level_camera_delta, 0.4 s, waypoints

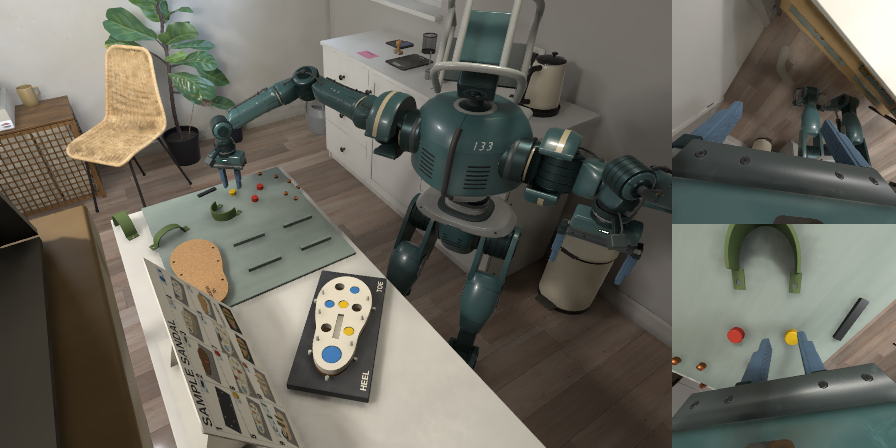R -367 816 1220, 0 100 -2, -99 0 17, 36. L 489 624 619, 0 100 0, -83 0 55, 110. Base. Camera 876, -1 63 77, 100 2 0

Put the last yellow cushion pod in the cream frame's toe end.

R492515511501500501500 L500500500 B500500500
